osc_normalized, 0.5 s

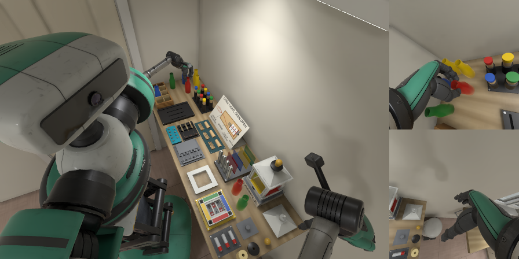R 577 -132 384, 0 0 -100, 100 0 0, 96, tips 15 -12 123, 21 106 124, 4 106 125, -13 107 122, -28 104 102. L 181 805 116, 0 0 -100, -58 -82 0, 20, tips 15 -28 125, 24 -62 126, 6 -64 126, -10 -40 66, -22 -39 59. Base. Camera 254 -248 894, -1 62 -78, 100 3 1

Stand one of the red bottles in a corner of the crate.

[0.000, 0.000, 0.000, 0.000, 0.000, 0.000, -1.00, 0.000, 0.000, 0.000, 0.000, 0.000, 0.000, 0.000, 0.000, 0.000, 0.000, 0.000, 0.000, 0.000, 0.000, 0.000, -0.139, -0.011, 0.291, 0.000, 0.000, 0.000, 0.93, 0.005, -0.079, -0.022, -0.004, 0.021, -0.010, 0.000, 0.041, -0.016, 0.000, 0.000, -0.016, 0.003, 0.001, -0.013, 0.000, 0.000, 0.000]
